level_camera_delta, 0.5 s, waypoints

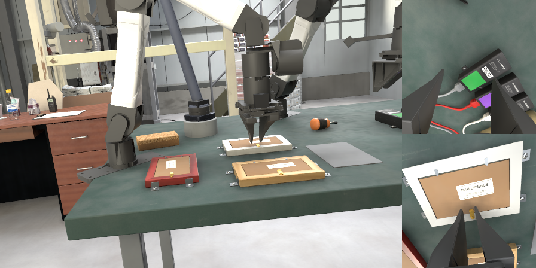R 110 200 784, 0 100 1, 100 0 4, 18. L 465 122 914, -6 100 3, 70 2 71, 75. Camera 232, -2 22 97, 100 9 0

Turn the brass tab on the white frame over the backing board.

R501436500499500499531 L500500500
